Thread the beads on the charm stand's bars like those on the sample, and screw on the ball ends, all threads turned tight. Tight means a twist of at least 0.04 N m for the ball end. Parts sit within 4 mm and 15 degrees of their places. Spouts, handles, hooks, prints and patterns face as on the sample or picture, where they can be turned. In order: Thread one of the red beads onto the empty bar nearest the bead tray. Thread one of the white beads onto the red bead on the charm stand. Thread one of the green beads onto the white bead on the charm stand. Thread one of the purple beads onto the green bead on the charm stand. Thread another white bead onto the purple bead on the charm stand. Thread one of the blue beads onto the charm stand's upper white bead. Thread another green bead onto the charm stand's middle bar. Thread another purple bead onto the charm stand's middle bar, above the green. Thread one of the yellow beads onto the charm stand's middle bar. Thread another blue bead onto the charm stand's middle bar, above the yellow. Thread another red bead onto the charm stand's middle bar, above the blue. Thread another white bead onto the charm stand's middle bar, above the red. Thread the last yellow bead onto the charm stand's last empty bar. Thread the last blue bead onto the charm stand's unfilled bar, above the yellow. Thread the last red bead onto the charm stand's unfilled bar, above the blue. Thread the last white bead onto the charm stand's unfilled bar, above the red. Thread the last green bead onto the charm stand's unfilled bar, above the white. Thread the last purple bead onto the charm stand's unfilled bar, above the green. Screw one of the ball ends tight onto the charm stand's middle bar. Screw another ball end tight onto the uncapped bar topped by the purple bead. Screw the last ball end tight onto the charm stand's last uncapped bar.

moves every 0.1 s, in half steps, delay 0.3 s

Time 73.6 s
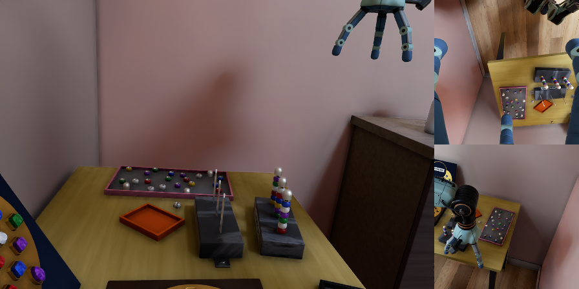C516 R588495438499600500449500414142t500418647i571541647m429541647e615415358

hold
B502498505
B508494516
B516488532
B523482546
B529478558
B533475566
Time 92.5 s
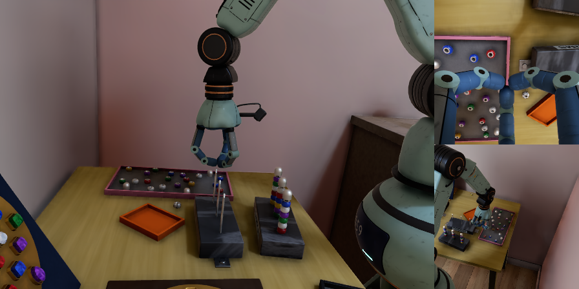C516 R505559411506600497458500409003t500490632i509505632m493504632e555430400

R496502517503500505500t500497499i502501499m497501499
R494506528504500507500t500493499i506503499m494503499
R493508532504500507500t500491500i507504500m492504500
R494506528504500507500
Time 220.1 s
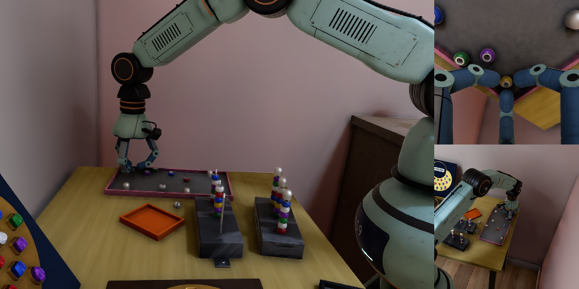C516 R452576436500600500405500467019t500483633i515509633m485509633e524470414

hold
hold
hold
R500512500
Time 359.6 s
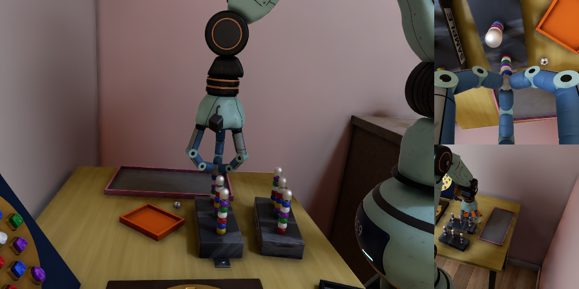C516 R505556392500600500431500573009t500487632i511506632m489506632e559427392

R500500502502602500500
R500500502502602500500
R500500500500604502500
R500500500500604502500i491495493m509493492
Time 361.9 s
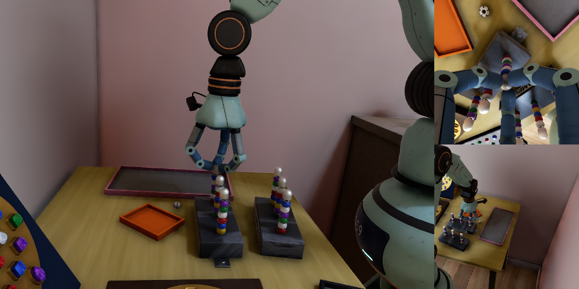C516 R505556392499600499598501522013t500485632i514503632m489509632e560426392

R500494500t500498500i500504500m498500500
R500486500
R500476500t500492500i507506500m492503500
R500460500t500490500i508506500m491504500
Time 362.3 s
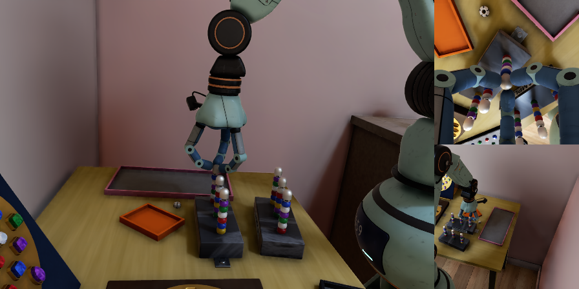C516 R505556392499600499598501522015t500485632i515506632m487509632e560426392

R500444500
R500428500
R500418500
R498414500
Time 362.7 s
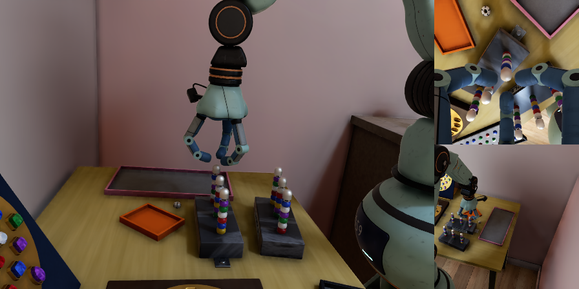C516 R505549392499600499598501522031t500476632i520511632m480511632e566423392

R500422500
R500440500
R498460500
R500482500
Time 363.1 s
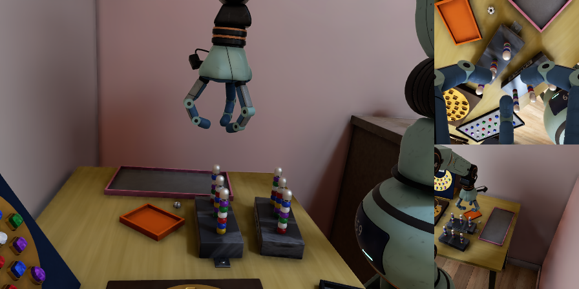C516 R505531392499600499598501522037t500473632i523513632m477513632e577419391

hold
hold
hold
hold
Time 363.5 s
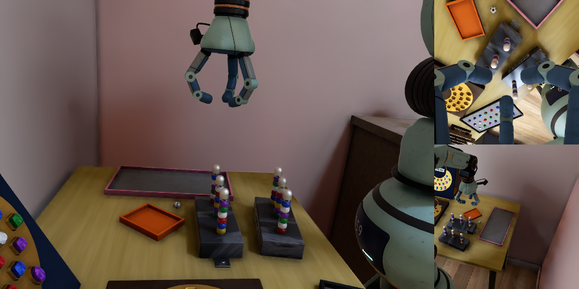C516 R505523392499600499598501522037t500473632i523513632m477513632e580418391

hold
hold
hold
hold
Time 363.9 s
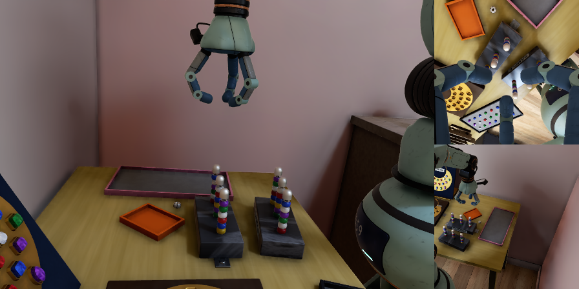C516 R505524392499600499598501522037t500473632i523513632m477513632e580418391

hold
hold
hold
hold
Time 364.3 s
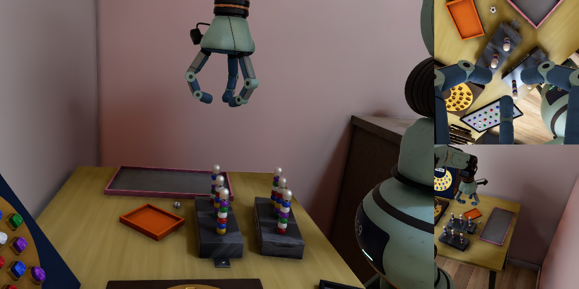C516 R505524392499600499598501522037t500473632i523513632m477513632e580418391

done
